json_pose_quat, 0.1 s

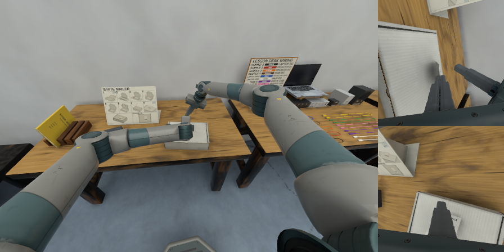R 852 -143 157, 28 37 -89, -12 -90 -41, 0. L 746 -122 156, 80 -18 -57, 56 -13 82, 0. Base. Head -11 42. Camera 140 -17 703, 73 -14 -67, -19 -98 0
{"right": {"position": [0.852, -0.143, 0.157], "rotation": [0.203, -0.967, 0.089, -0.124], "gripper": 0.000}, "left": {"position": [0.746, -0.122, 0.156], "rotation": [0.359, 0.694, 0.553, 0.290], "gripper": 0.000}, "base": [0.000, 0.000, 0.000], "head": [-0.194, 0.731]}

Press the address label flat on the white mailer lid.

{"right": {"position": [0.844, -0.141, 0.146], "rotation": [0.204, -0.968, 0.086, -0.123]}, "left": {"position": [0.735, -0.119, 0.130], "rotation": [0.357, 0.692, 0.555, 0.291]}}
